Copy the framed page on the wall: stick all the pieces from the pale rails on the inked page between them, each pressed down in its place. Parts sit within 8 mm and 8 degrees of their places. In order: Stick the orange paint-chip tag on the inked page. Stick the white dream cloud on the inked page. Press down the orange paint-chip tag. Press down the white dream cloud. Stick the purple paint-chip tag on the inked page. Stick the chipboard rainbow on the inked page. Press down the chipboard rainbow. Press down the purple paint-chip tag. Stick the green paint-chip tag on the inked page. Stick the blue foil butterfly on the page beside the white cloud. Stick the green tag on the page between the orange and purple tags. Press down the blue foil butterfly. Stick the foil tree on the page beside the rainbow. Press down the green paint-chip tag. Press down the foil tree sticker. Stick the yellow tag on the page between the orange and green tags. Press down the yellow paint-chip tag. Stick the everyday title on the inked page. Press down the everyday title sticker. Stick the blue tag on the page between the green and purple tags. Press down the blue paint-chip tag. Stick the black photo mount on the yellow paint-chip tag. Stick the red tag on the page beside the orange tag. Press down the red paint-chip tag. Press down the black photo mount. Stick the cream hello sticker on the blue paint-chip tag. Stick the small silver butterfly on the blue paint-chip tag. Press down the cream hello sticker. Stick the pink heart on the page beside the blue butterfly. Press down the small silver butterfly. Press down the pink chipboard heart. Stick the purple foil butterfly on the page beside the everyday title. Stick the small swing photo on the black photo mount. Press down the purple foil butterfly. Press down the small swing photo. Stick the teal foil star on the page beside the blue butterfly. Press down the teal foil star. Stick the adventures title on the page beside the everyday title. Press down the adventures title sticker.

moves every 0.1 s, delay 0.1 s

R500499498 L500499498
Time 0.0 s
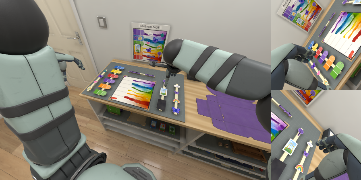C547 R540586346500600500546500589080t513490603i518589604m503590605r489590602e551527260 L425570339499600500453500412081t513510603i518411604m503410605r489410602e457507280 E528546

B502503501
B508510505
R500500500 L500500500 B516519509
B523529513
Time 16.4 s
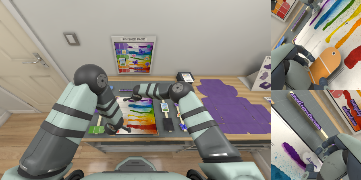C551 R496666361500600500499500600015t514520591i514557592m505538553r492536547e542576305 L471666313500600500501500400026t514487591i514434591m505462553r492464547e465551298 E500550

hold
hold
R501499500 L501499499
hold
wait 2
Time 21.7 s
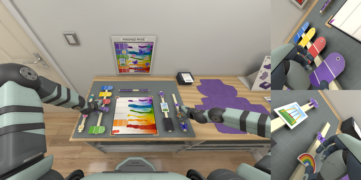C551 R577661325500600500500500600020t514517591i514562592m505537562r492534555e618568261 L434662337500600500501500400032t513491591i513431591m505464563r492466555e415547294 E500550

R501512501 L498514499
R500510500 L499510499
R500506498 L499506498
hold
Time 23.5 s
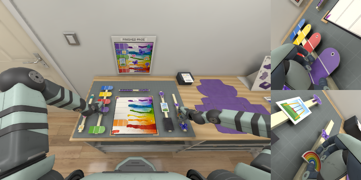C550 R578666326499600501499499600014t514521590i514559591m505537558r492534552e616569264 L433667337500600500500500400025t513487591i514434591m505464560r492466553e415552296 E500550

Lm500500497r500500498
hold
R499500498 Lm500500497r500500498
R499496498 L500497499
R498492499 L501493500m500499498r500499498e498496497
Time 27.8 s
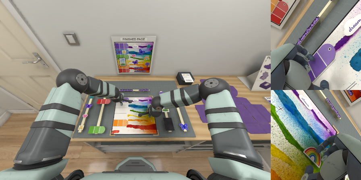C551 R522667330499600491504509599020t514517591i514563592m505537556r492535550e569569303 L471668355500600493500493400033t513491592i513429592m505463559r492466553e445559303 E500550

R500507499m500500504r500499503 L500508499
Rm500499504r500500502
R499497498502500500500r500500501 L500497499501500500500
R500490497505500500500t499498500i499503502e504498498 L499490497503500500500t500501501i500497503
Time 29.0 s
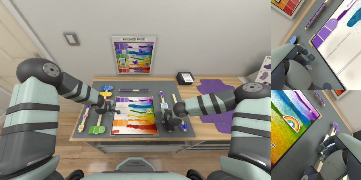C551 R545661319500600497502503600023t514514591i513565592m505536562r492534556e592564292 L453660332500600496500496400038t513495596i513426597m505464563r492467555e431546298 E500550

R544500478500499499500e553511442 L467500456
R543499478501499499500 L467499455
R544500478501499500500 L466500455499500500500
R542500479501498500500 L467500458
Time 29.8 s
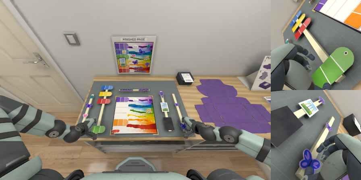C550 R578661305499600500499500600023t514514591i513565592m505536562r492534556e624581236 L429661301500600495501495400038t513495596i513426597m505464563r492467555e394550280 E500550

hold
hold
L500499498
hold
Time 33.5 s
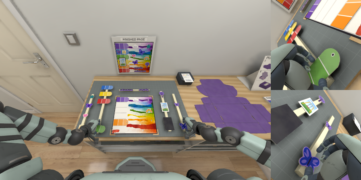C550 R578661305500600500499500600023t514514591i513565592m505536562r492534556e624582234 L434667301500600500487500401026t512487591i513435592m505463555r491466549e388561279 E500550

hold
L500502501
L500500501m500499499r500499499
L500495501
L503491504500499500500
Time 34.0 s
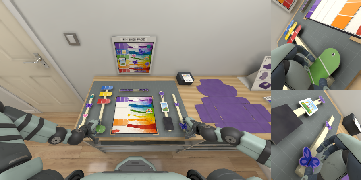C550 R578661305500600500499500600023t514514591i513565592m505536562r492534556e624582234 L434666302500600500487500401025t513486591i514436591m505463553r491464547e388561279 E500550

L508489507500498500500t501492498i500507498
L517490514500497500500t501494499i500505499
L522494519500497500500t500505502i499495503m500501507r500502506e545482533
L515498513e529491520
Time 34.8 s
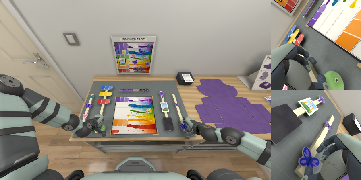C550 R578661304500600500499500600023t514514591i513565592m505536562r492534556e624583233 L441662309500600500491500400016t514481590i514441591m505463561r491466554e403552289 E500550

R502510501 L487500490500502500500t499507500i499493500
R501512501 L481500486500502500500t498509501i499491500
R499510500 L480500484500502500500t499506501
R499507499 L485499488500502500500
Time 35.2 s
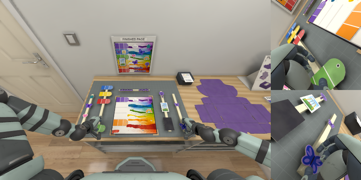C550 R578665305500600500499500600023t514514591i513565592m505536562r492534556e624581235 L436662304500600500489500401028t513489591i513433592m505463562r491466555e394554282 E500550

hold
R500502498500500500500 L499500498
hold
hold
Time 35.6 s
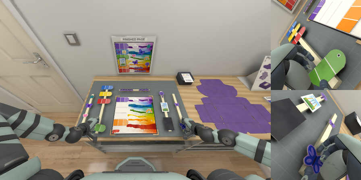C550 R578666305500600501499499600023t514514591i513565591m505536562r492534556e624580238 L433662302500600500487500401031t513490591i513431591m505463562r491466555e389555277 E500550

Rt500504500i500496500
R500501498t501507500i501493501
Rt501510500i501490501
Rt500502499i500497499m500500499r500500499
Rt500506498i501495498m500500498r500500497
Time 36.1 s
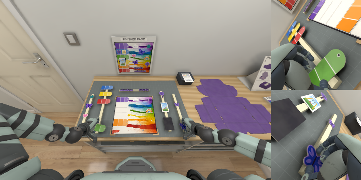C550 R578666305500600501499499600018t514517591i514561592m505536562r492534556e624580238 L433662302500600500487500401031t513490591i513431591m505463562r491466555e389556277 E500550

Rt501508496i502492496m500500497
Rt501508497i501492497m500500497
Rt502510497i502490497m500500497r500500498
Rm500500497r500500498
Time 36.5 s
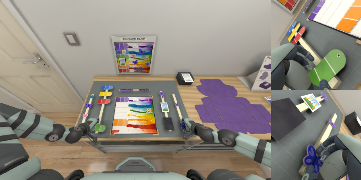C550 R578666305500600501499499600018t513518590i514561591m505536558r492534552e624580237 L433662302500600500487500401031t513490591i513431591m505463562r491466555e389555277 E500550

Rr500500498
Ri501490497m500500497r500500498
hold
R499498498m500500498r500500498
R500494498
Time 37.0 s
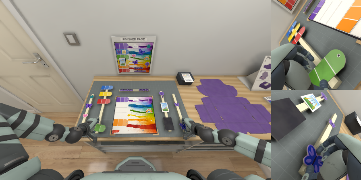C550 R578666305500600500499500600017t513519590i514560591m505536555r492534550e624580237 L433662302500600500487500401031t513490591i513431591m505463562r491466555e389555277 E500550

R495489502500502500500t500508498i501493498m500501498r500501498
R487487506500505500500t500506498i501494498
R479489514500506499500
R469494521500506499500r500501499e476467583
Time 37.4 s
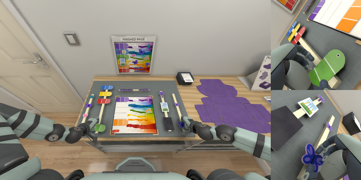C550 R574662307500600500504500600016t514520590i514560591m505537553r492535548e623578242 L433662302500600500487500401031t513490591i513431591m505463562r491466555e388555277 E500550

R461498525500506500500t501506498e459471590
R457500526500507501500e445480585
R456498528500507500500t501508498i501492498e436487574
R455498528500507500500
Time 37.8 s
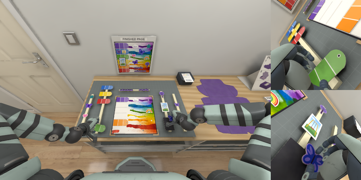C551 R558661318500600500513500599016t514520590i514560591m505537553r492536547e608565277 L433662302500600500487500401031t513490591i513431591m505463562r491466555e389555276 E500550

R453498528500508500500
R454499528500508500500i502491497
R453499530501507500500t501509497
R454500529501507500500
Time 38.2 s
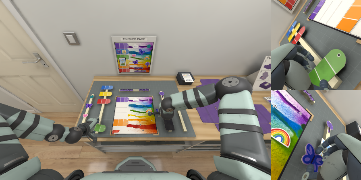C551 R538661331500600500524500597016t514520591i514559592m505537553r492536547e579564299 L433662302500600500487500401031t513490591i513431591m505463562r491466555e389555276 E500550

R455500528500507500500i501491496 L501499499
R457504528500507500500t500506498i500494497e453515508
R459508527500507501500t500504499i500495498e456520505
R468509520501507501500t501505499i501495498
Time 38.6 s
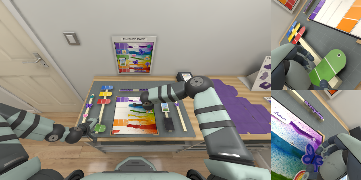C551 R518663344500600499534501594016t514520591i514559592m505537553r492536547e556568305 L434662302500600500487500401031t513490591i513431591m505463562r491466555e389555276 E500550

R480507513501507500500t501506498i501494498
R492504506
R499501501
Rt500507498i501493497
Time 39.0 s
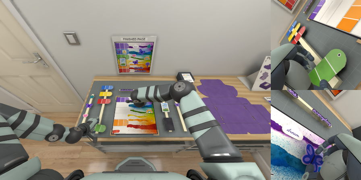C551 R510665349500600500541500591016t514519591i514559592m505537553r492536547e544574305 L434662302500600500487500401031t513490591i513431591m505463562r491466555e389556276 E500550

hold
hold
hold
R501499500
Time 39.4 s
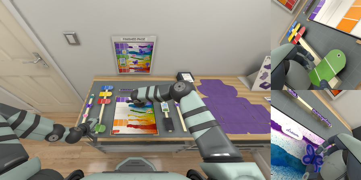C551 R510666349500600500541500591016t514519591i514559591m505537553r492536547e544574305 L434662302500600500487500401031t513490591i513431591m505463562r491466555e389556276 E500550

R502499501t501508497i501492497
hold
hold
R501500499 L501500499
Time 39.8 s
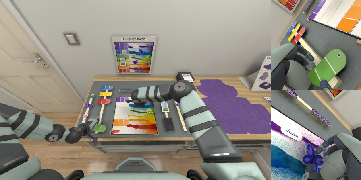C551 R510665349500600500541500591016t514519591i514559591m505537553r492536547e544574305 L434662302500600500487500401031t513490591i513431591m505463562r491466555e389556276 E500550

R501505497500501500500t501509497 L502505499501501500500
R501510496 L503510500
R500510497500501500500i502491496 L502511500
R501508498 L501510500
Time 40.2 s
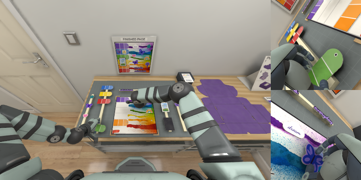C551 R510668349500600500542500591016t514519591i514559591m505537553r492536547e543576305 L434665302500600500486500401031t513490591i513431591m505463562r491466555e388559277 E500550

hold
R501501499 L500503498t500501500
Ri501492497
Rt500510497i501491497
Rt500508498i501493498 Lt502498500i500502500
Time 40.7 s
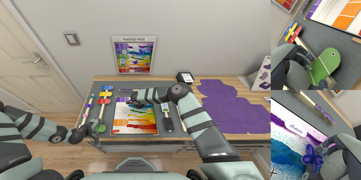C550 R510670349500600500543500590016t514519591i514559591m505537553r492536547e542578306 L434667302500600500486500401030t511490591i513431591m505463562r491466555e388561278 E500550

Rt500503499i500497499 Lt502495500i500505500
R501500499t500499500i501500500
Ri500501500 L500502500500500500500t502495500i501505500
Rt500498500 Li501505500
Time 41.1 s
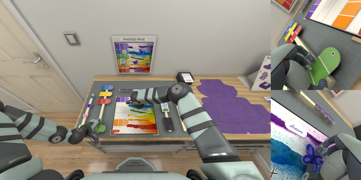C550 R510670349500600500543500590016t514519591i514559591m505537553r492536547e542577306 L434667302500600500486500401027t512488591i513434591m505463562r491466555e388561278 E500550

Rt500498500i500502500 Lt501499500i500501500
Rt500497500i500504500 Lt500495499i500504499m500500499r500500499
Ri500504500 Lt501491499i501508498m500500497r500500497
Rt500498500i499504500 Lt501490498i502511497
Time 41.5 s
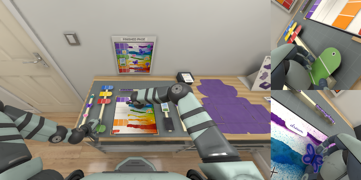C550 R510670349500600500543500590020t514517591i515561591m505537553r492536547e542577305 L434667302500600500486500401026t513488590i513435591m505463562r491466555e389561278 E500550

Lm500500497
Lt501490498m500500497r500500498
Ri500501501 Li501511497r500500498
R501499499
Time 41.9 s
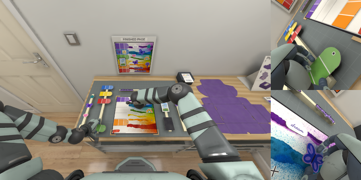C550 R510670349500600500543500590023t514515591i514565591m505537553r492536547e542577305 L434667302500600500486500401026t513487591i514434591m505463557r491466552e389561278 E500550

R500496498498500501500i500500501 Lm500500497r500500498
R499492497495500503500
R496492492494500503500i500499500m500499503r500499502
R493496487495500503500i500499500m500499506r500498505 Lm500499498r500499498
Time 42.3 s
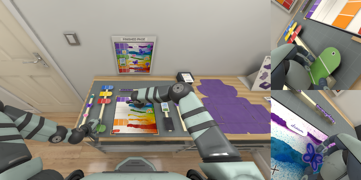C550 R510668348498600496542504590024t514515591i514565592m505537553r492536547e544576306 L434667302500600500486500401026t513487591i514434591m505463555r491466550e389561278 E500550

R494503490m500499507r500498506 L500498499
R498508497m500500505r500499505 L501494499
R500507499m500500504r500500504 L506490504500499500500
R501503498 L513489510500498500500r500499499
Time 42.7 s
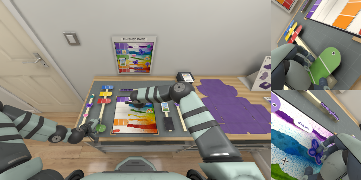C551 R507669345496600492542509590022t514515591i514563591m505536560r492534553e544576305 L435666302500600500486500401026t513487591i513434592m505462553r491465548e389560278 E500550

R501497498501500499500 L524491521500497500500
R502491498503499498500t499498500i499503501 L532496529500496500500
R505488502503492499500t499496500i499505500 L536498531500496500500
R509489504502485500500i499504500 L537498531500497500500
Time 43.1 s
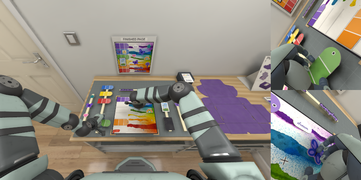C551 R507667344498600495540506591024t513514591i513565592m505536562r492534555e545573305 L446663313500600500491500400026t514487591i513434592m505462553r491464547e414550294 E500550

R514488507501482500500t500498500i500502500 L536499531500497500500
R518486510501481500500e535487499 L535500531500496500500
R522490513501482501500 L534504531500496500500
R524495515501482501500 L533508531500496500500
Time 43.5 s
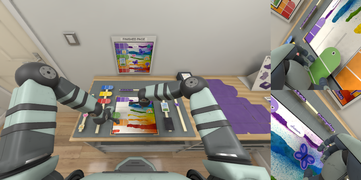C551 R512662348499600496518504598028t513511591i513568591m505536562r492534555e554568305 L459662325500600500495500400026t514487591i513434592m505462553r491464547e429550299 E500550

R524498515500481500500 L526509524500497500500
R524499515500481500500 L517507515500497500500
R523499515501482501500 L508504506t499490497
R523499514501482501500
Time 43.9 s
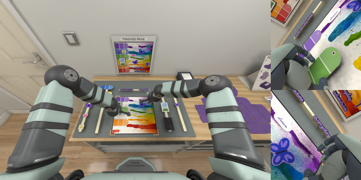C551 R523661355500600496490504599028t513511591i513568591m505536562r492534555e569565302 L470666336500600500500500400026t514487591i513434592m505462553r491464547e440555302 E500550

R523499514501481500500
R524499515501481500500
R524499515501482500500
R523500514501482500500
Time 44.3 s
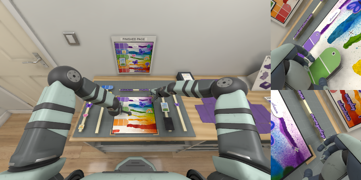C551 R533661362500600498463502593028t513511591i513568591m505536562r492534555e578565299 L471666337500600500500500400026t513487591i513434592m505462553r491464547e441556303 E500550

R523500514501481500500
R523499514501481500500
R523499515501482500500
R522499514500482500500
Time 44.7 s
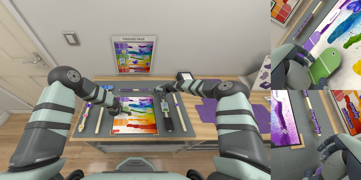C551 R544661369500600499438501578028t513511591i513568591m505536562r492534555e581569298 L471666337500600500500500400026t513487591i513434592m505462553r491464547e441556302 E500550

R518499511500482500500
R512499506501483501500
R505499501501490500500
R501499499
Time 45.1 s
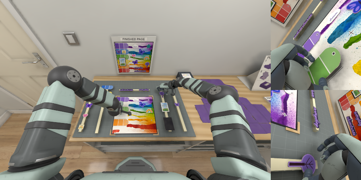C551 R552661374500600500419500559028t513511591i513568591m505536562r492534555e578577300 L471666337500600500500500400026t513487591i513434592m505462553r491464547e441556302 E500550

R499499498500500500500
R499499498
R499499499500500500500
hold
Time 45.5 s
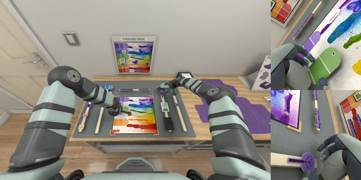C551 R552661375500600500418500557028t513511591i513568591m505536562r492534555e578577300 L471666337500600500500500400026t513487591i513434592m505462553r491464547e441556302 E500550

hold
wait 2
R498498498 L499499500
L499500501
hold
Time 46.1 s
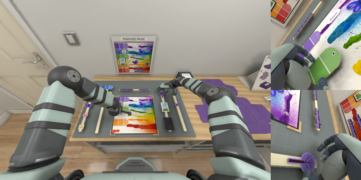C551 R552661375500600500418500557028t513511591i513568591m505536562r492534555e578577300 L471666337500600500500500400026t513487591i513434592m505462553r491464547e441556302 E500550

hold
hold
R500505498 L499504500
R501510499499500499500 L499508501e499512503
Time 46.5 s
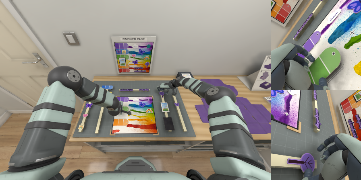C551 R552661375500600500418500557028t513511591i513568591m505536562r492534555e578577300 L471667337500600500500500400026t513487591i513434592m505462553r491464547e441556302 E500550

R501510499 L500509501t498491497i502512496e499512503
R500507498 L499507501
L500504499
R499500498
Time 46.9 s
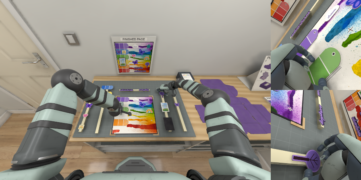C551 R553666375501600499418501557028t513511591i513568591m505536562r492534555e576582300 L471670338500600500500500400026t512487591i513434592m505462553r491464547e440560303 E500550

hold
L499502499
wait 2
Rt500501500i500499500 L499501499t500495499i501506499
Rt500504499i500496499m500501499r500500499 L499500499t499500500i500501500
Rt500503500i500497500m500501500r500500501 Lt500501500i500499500
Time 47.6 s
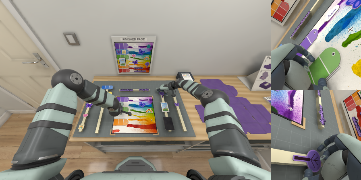C551 R552666375501600499418501557028t513511591i513568591m505536562r492534555e576582301 L471670338500600500501500400026t512487591i513434591m505462553r491464547e440560304 E500550

Rt500503500i500498500r499500500 Lt499501500
Rt501506499i501495499m500500499r500500498 Lt498501500i500498500
Rt500501500i500498500m500500501r500500501 L499499498t498502500i500497500
Rt500499500i500499500r500500501 L499496497498500500500t500504502i499495501
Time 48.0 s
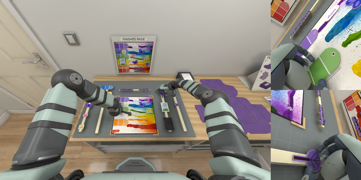C551 R553666375501600499418501557022t513516590i514564591m505537561r492534554e576582300 L471670338500600500500500400028t511488591i513433591m505462553r491464547e440560303 E500550

Rt500503500i500495499m500500499r500500499 L500492494496500500500
Rt501507499i501492498m500500497 L501492486495501500500t502502501i500498501m500501504r500501504
R500498498t501508498i501491497r500500497 L501496479496501500500m500500505r500502505
R500495498t501510498i502490497m500500497 L500503484498500500500t501500499i500501500m500500505r500502506
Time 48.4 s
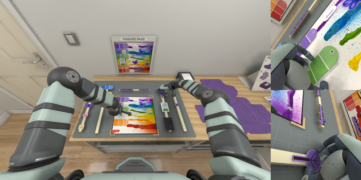C551 R553666375501600499418501557022t513515591i514563591m505537560r492534554e576582300 L471668334500600494500494400033t512491592i513429592m505463555r491465549e440557303 E500550

R499491497t501510497m500500497r500500498 L500508494m500500505r500501504
R495489492i502489497r500500498 L499507499m500501504r500500503
R491490484m500500497r500500498
R485493470r500500498 L499498498501500500500
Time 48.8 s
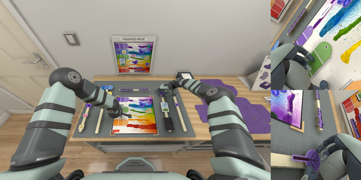C551 R551662373501600499418501557022t514515591i514563592m505537557r492534551e578578300 L471670332500600494500494400031t512491591i513431591m505463561r491466554e440558303 E500550

R480496460e518474490 L498491498502500500500i500499501m500500501
R478498456t500511497m500500498r500501498e517479489 L494485504502500500500
R476498454e514484490 L488483512502500500500r500500501
R476499455500500501500e510487492 L477486524t500500499i500500499
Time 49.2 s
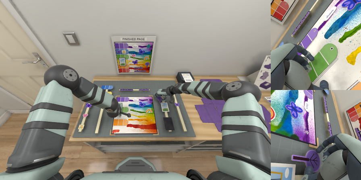C551 R543661356501600500418501557022t513515591i514563592m505537554r492535549e585566296 L469665333500600497500497400032t512491591i513430592m505464562r491466555e439555302 E500550

R476500456m500501499r500501499e508490493 L468490535501500500500
R476500455 L463494541
R477501455 L463498541501500500500
R478504457 L464499539
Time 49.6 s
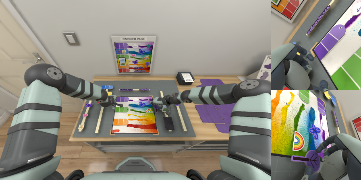C551 R534661337501600500418501557022t513515591i514563592m505538553r492536548e590560292 L456661349500600498500498400032t512491591i513430591m505464562r491466556e429552300 E500550

R480508458 L464499540501499500500
R484509468 L465499539
R489508477 L465500538502500500500
R494504488 L471500531
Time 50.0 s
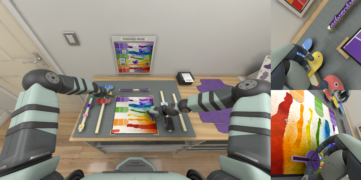C551 R525665320500600500418501557022t513515591i514563592m505538553r492536548e589562293 L438661369500600499501499400032t512491591i513430591m505464562r491466556e423559300 E500550

L481500520
R500500498 L491499509
hold
hold
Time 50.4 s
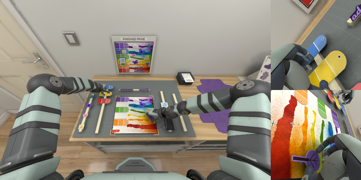C551 R525665319500600499418501557022t513515591i514563592m505538553r492536548e589562293 L433662374500600500500500400032t512491591i513430591m505464562r491466556e422562300 E500550

hold
L500499499
hold
R500500500
R501500500 L501499499
hold
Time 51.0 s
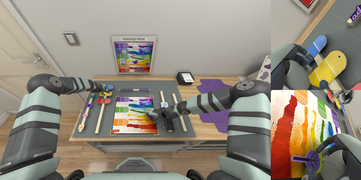C551 R525665320500600499418501557022t513515591i514563592m505538553r492536548e589562293 L433662374500600500500500400032t512491591i513430591m505464562r491466556e422562301 E500550

hold
R500499499501500500500
hold
R500503499
